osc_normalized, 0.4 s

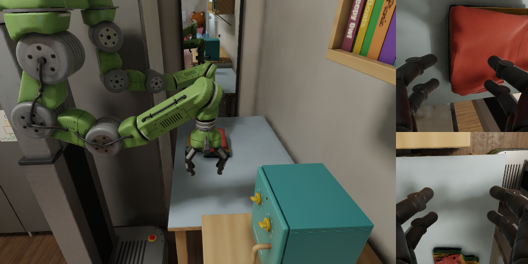R 443 -174 976, -1 0 -100, -100 0 1, 70, tips 18 -43 147, 18 43 147, -18 43 147, -18 -43 147. L 499 372 898, 0 -21 -98, 0 -98 21, 63, tips 18 40 147, 18 -39 147, -18 -39 147, -18 40 147. Base. Camera 407 -785 1444, 2 88 -48, 100 -4 -2

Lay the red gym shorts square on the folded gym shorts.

[0.000, 0.000, 0.000, 0.000, 0.000, 0.000, -0.12, 0.000, 0.000, 0.000, 0.000, 0.000, 0.000, 0.000, 0.000, 0.000, 0.000, 0.000, 0.000, 0.057, -0.092, 0.174, 0.081, 0.003, 0.016, -0.18, 0.000, 0.029, 0.000, 0.000, -0.030, 0.000, 0.000, -0.035, 0.000, 0.000, 0.035, 0.000, 0.000, 0.000, 0.000]
